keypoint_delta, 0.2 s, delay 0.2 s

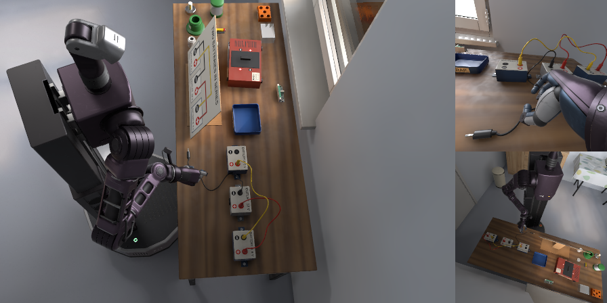R -15 1449 512, 29 83 49, 93 -11 -36, 14, tips 14 21 91, 14 58 91, 6 36 62, -8 34 55, -18 33 50. Base. Camera 1503, 6 92 38, 100 -7 0

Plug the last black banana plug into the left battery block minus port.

R499508534437512486451514511t500500500i499501500m500500500r500500500l501500499 B500500500
